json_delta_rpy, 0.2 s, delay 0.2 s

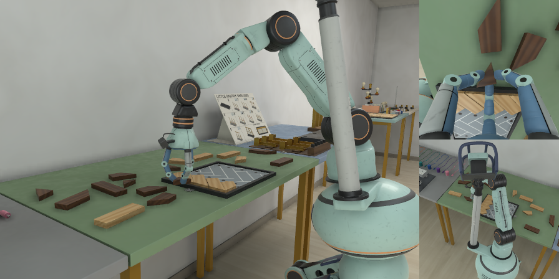R 304 419 851, 3 3 -100, 92 -40 1, 20, tips 0 -18 146, 15 9 146, -15 9 146. Base. Camera -335 1126 1130, 59 -79 -17, -80 -61 2

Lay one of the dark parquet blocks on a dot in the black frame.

{"arm": {"position": {"x": -29.9, "y": -49.0, "z": 0.5}, "rotation": {"roll": 1.7, "pitch": -2.9, "yaw": 6.9}, "grip": 0.04}}
